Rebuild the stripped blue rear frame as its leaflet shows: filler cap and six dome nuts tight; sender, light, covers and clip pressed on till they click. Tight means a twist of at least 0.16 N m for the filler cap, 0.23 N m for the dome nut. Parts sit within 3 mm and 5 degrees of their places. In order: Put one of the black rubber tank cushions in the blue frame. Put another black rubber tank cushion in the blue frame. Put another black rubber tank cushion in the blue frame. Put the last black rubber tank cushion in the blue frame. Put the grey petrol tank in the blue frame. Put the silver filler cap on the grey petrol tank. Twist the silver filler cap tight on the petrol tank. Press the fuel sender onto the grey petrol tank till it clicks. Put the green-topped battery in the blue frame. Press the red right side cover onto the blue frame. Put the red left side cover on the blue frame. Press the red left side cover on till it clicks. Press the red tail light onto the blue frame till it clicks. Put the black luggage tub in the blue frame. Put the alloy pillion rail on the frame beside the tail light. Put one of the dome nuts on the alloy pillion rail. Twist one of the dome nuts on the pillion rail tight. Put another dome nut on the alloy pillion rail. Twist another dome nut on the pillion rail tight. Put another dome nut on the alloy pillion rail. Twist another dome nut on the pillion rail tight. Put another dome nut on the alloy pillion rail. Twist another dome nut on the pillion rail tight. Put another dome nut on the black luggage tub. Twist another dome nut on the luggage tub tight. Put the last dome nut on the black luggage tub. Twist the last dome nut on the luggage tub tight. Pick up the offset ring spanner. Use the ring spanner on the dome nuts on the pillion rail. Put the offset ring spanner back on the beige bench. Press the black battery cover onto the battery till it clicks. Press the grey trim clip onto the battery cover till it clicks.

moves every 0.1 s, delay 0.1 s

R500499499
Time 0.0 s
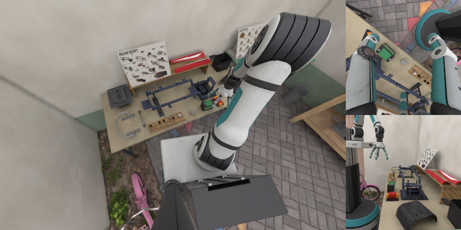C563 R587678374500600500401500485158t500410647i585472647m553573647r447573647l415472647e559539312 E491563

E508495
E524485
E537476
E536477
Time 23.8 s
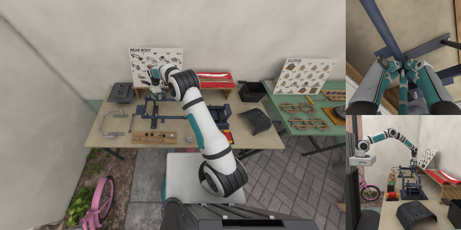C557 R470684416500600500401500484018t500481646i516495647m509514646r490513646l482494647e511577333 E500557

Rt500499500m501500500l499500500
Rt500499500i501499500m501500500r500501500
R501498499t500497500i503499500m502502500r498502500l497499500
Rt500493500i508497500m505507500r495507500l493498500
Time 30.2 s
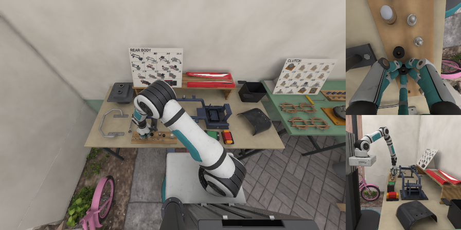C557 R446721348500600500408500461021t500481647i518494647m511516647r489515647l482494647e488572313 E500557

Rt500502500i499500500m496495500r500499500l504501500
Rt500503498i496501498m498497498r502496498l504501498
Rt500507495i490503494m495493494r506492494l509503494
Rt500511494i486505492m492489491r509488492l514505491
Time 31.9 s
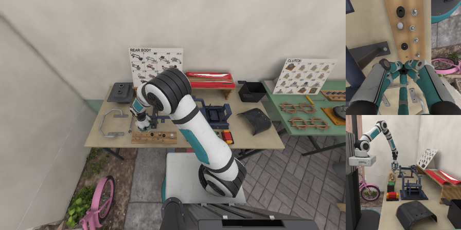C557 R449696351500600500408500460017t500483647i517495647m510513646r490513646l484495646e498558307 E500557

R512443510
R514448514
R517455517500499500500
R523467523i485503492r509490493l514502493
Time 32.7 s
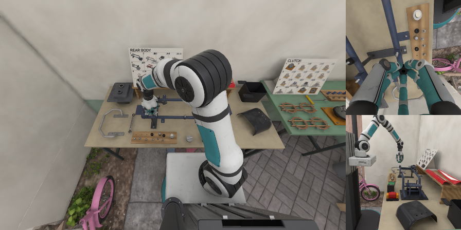C557 R467667369500600500409500458017t500483647i517494647m510513646r490513646l484495647e516544303 E500557

R508508507
R503508502
R502506500
R501503499
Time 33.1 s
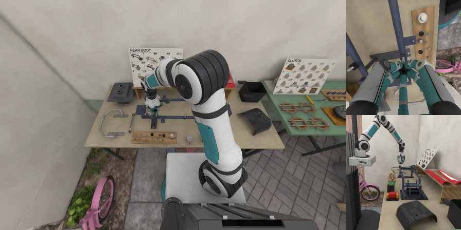C557 R469670371500600500409500458017t500483647i517494647m510513646r490513646l484495647e516545306 E500557

hold
hold
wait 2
R502504499
R502509498
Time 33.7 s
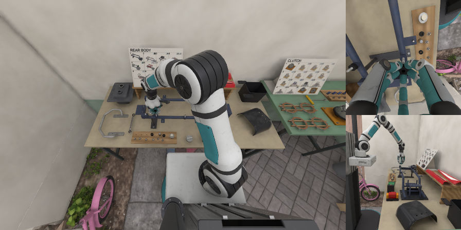C557 R469671371500600500409500458017t500483647i517494647m510513646r490513646l484495647e516545306 E500557

R502511498
R501508499
R501504499
hold
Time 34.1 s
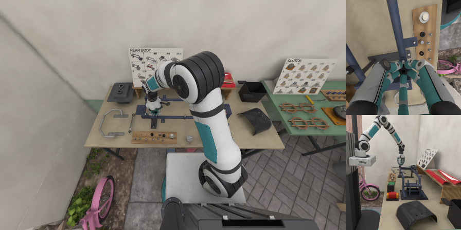C557 R469675371500600500409500458017t500483647i517494647m510513646r490513646l484495647e515547307 E500557

hold
R501499499
R500501500
R500504500
R500505499
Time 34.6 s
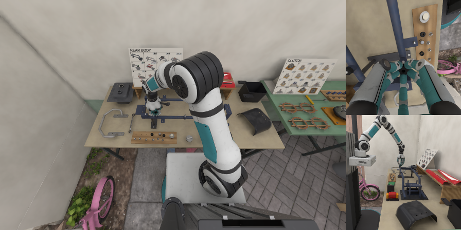C557 R469676371500600500409500458017t500483647i517494647m510513646r490513646l484495647e514547308 E500557

R501504499
R501503499t500511494r509491493l514501492
hold
hold
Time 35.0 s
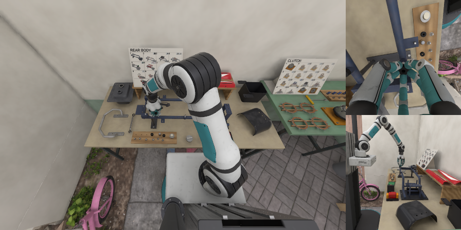C557 R469678371500600500409500458017t500483647i517494647m510513646r491513646l484495646e514548309 E500557

hold
R501505499
R501510499
R501512499
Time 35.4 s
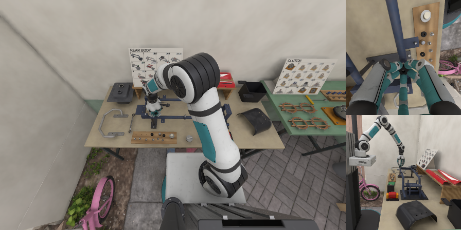C557 R469680371500600500409500458017t500483647i517494647m510513646r491513646l484495646e513548309 E500557

R501509499
R501507499
R501505499
hold
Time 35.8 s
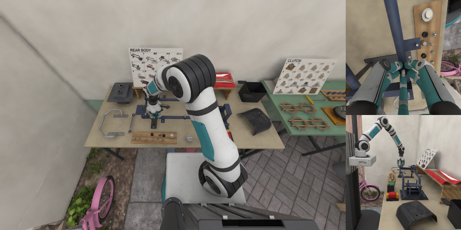C557 R469684371500600500409500458017t500483647i517494647m510513646r491513646l484495646e512551311 E500557

hold
hold
Rt500508496i488502494m494493495r507493495l511501495
Rt500503498i496501498m498497498r502498498l504500498
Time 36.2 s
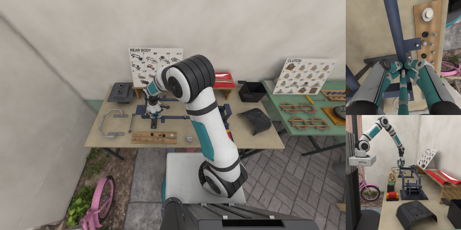C557 R469684371500600500409500458017t500483647i517494647m510513646r491513646l484495646e512551311 E500557

Rt500499500i501500500m500501500r500501500l499500500
hold
Rt500499500m500501500r500501500
Ri501499500m500501500l500499500
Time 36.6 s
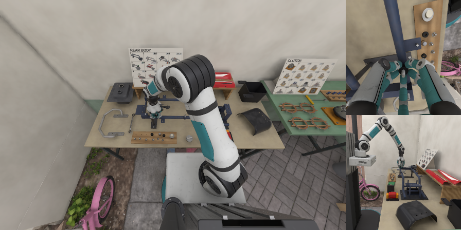C557 R469684371500600500409500458021t500481647i519494647m511515647r489515647l482494647e512551311 E500557

Rt500497500i503499500m502502500r498502500l497499500
Rt500494499i507498499m504505499r496506499l493497499
Rt500491500i509497500m505507500r494508500l490497500
Rt500491500i508497500m506508500r494508500l491497500
hold
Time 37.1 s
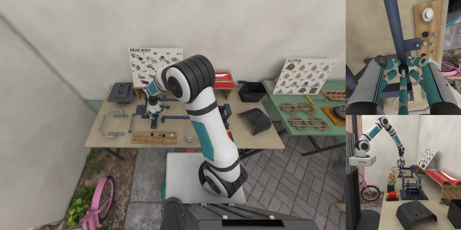C557 R469684371500600500409500458036t500474647i526492647m515520646r485521646l475492646e512551311 E500557

Rt500497500
hold
hold
R501498499
hold
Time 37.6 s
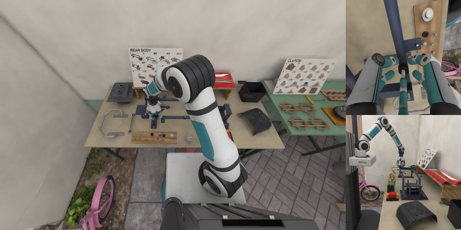C557 R469684371500600500409500458045t500469647i529490647m518525646r482525646l471491646e512551311 E500557

R501497499
R501494499
R501489499
R501481499
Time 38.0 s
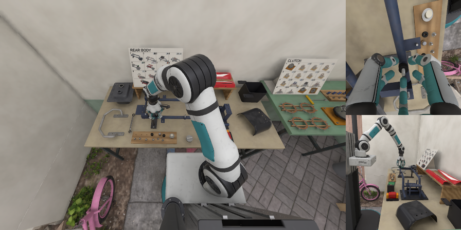C557 R469682371500600500409500458045t500469647i529490647m518525646r482525646l471491646e513550310 E500557

R501476499
R501482499
hold
hold
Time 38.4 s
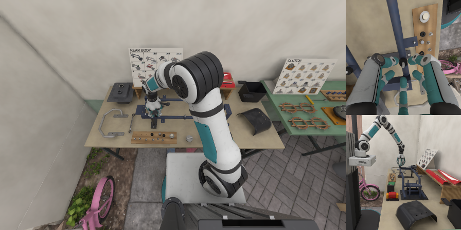C557 R469675371500600500409500458045t500469647i529490647m518525646r482525646l471491646e514547308 E500557

hold
R497493489t500501500i499500500m499499500l501500500
R491487478500501500500
R486486467
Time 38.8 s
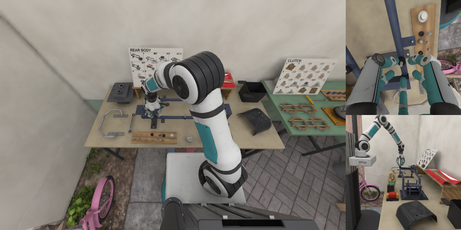C557 R467674368500600500409500458045t500470647i529490647m518525646r482525646l471491646e514546306 E500557

R483491462500501500500
R484505464500501500500
R487521469500501500500
R491536479
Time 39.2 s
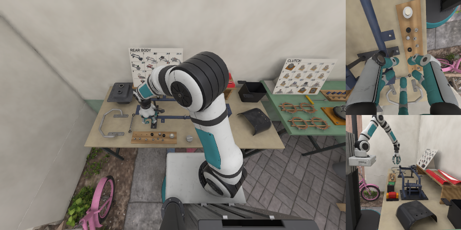C557 R460674354500600501408501460044t500470647i528490647m518524646r482525646l472491646e513543299 E500557

R495547487499501501500
R497552492
R498552494
R499546495
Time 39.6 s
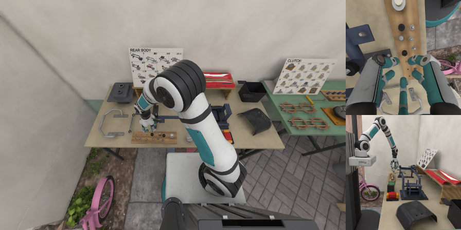C557 R458694349500600499408500461044t500470647i528490647m518524646r482525646l472491646e505550304 E500557

R500539495
R501529497
R501521498
R501514499
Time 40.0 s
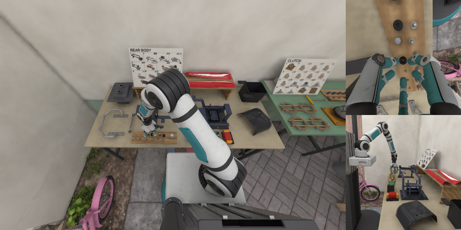C557 R457710348500600499408500461044t500470647i528490647m518524646r482525646l472491646e497560310 E500557

R501509499
R500504500
R501501499
hold
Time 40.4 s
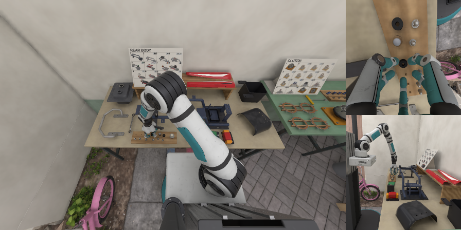C557 R457714348500600500408500461044t500470647i528490647m518524646r482525646l472491646e495563312 E500557

hold
hold
R501504499t500504500i497501500m498498500r502498500l503501500
R501510499t500505500i495502500m497496500r503496500l504502500
R501513499t500505500l504502500
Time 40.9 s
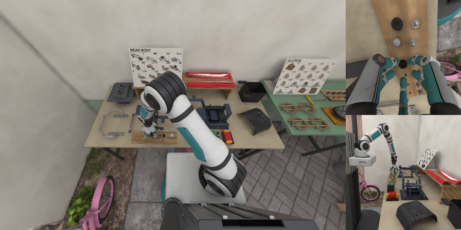C557 R457716348500600500408500461039t500473647i526491647m516522647r483523646l474491646e494565313 E500557

R501513500t500504500i496502500m497496500r503496500l504502500
R501510500t500502499i497501499m498498499r501498499l503501499
R501507499t500505498i492503497m496494497r504494497l507502497
Rt500501500i499500500m500499500r501499500l501500500
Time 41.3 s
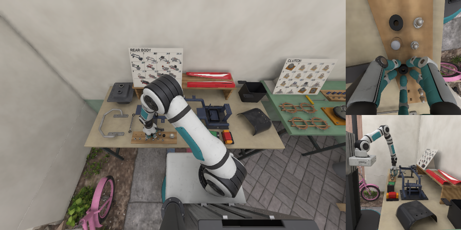C557 R458721348500600500408500461031t500477646i522493646m514519646r486520646l478493646e493568314 E500557

Rt500502499i497501499m498498499r502498499l503501499
Rt500504498i494502497m496495497r504495497l506502497
Rt500498501i502499501m501501501r499501501l499499501
Rl497499502
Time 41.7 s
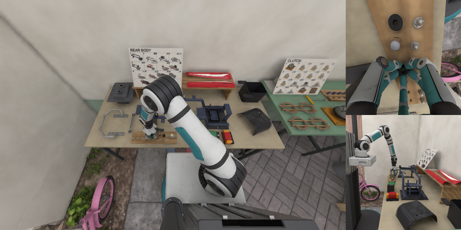C557 R457721348500600500408500461022t500481644i517494644m511515644r489516644l482494644e493568314 E500557

Rt500497502m503504503r497504503l495498502
Rt500503501l497499501
Rt500505500
Rt500505500r499501500
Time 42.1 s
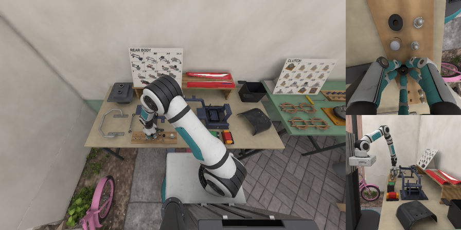C557 R457721348500600500408500461029t500479647i521493646m514519647r486519647l477493646e493568314 E500557

Rt500506500m500501500
Rt500505500
Rt500502499i498501499m498497499r502498499l502501499
Rt500504497i493502497m495493497r505493497l507502497
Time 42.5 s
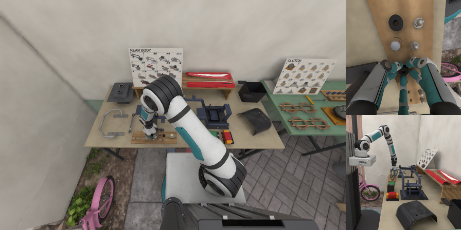C557 R457721348500600500408500461027t500484648i521493646m514519647r485520647l477493646e493568314 E500557

R500500499t500508494i489504494m492489493r508489494l512504494
Rt500509494i489504494m493490493r507490494l512504494
Ri492503496m494492495l508503496
Rt500508496i493502497
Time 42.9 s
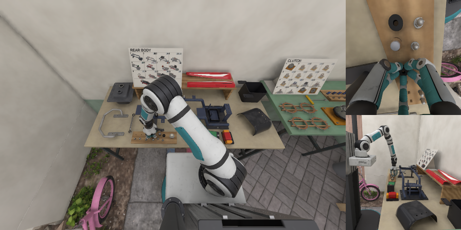C557 R457721348500600500408500461018t500485646i516495644m510514644r489515645l483494644e493568314 E500557

hold
hold
R502484501
R503468502
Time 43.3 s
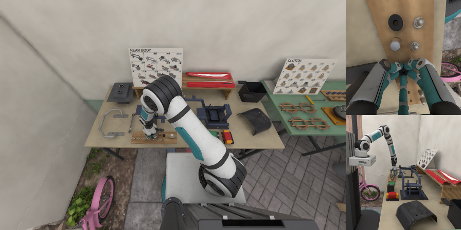C557 R458721347500600500408500461018t500485646i515494644m510514645r489515645l483494644e493568314 E500557

R506453505
R510446507
R512441511
R513439512
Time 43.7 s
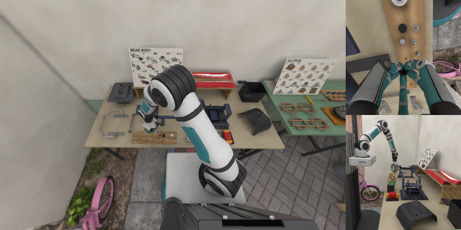C557 R460701350499600500408499461018t500485646i515494644m510514645r489515645l483495644e501556309 E500557

R513439513
R515441514l508501496
R519449518
R525459524500501499500
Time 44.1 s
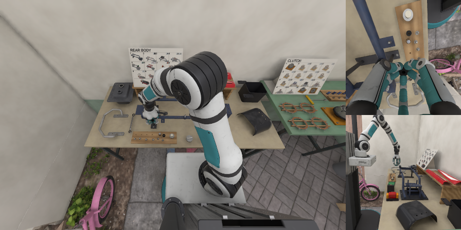C557 R466675357499600500408499461018t500485646i515494644m510514645r489515645l483494644e513544301 E500557

R532474532
R537486538
R542495542
R544498545
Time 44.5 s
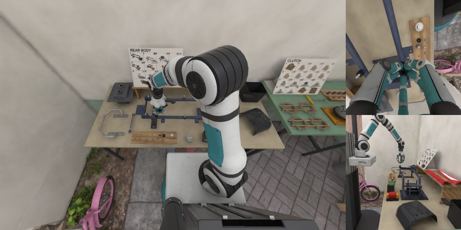C557 R480666371500600500408500461018t500485646i515494644m510514645r489515645l483494644e522540301 E500557

R545499545
R544499545
R544499545
R545499545
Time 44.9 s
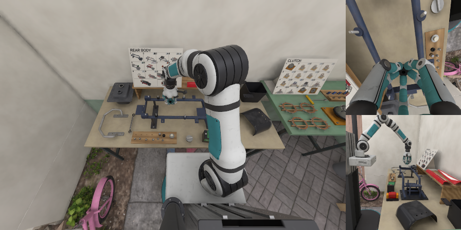C557 R499666390500600499408500461018t500485646i515494644m510514645r489515645l483494644e527544311 E500557

R545499544
R543499543
R537501537
R530504530i493503496m495493495r506494496l507502496
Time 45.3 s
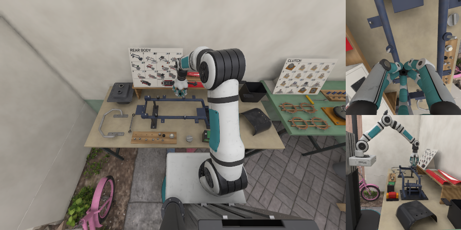C557 R517666409500600499408500461018t500485646i515494644m510514645r489515644l483494644e534551321 E500557

R520506519
R512508510
R505508503
R502507500
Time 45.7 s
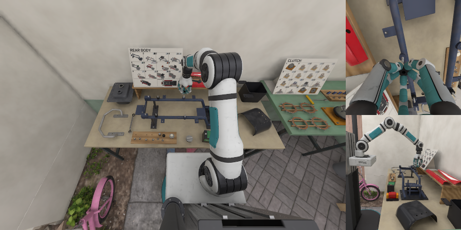C557 R525669417500600499408500461018t500485646i516495644m511514645r489516645l483494644e537557328 E500557

hold
hold
R500499499
hold
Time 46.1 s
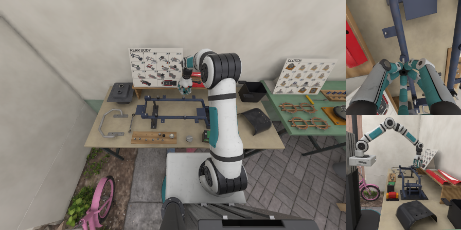C557 R525671417500600500408500461018t500485646i516495644m511515645r489516645l483494644e537558328 E500557

hold
hold
R502505499
R503510500
R502511500
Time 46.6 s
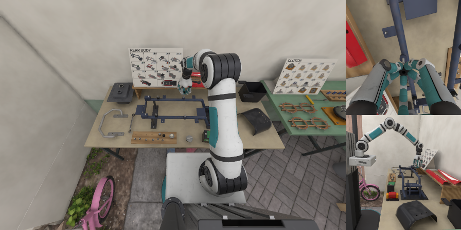C557 R524671417500600500408500461018t500485646i516495644m511515645r489516645l483494644e537558329 E500557

R501508500
R501504499
hold
Rm495493496r505493496
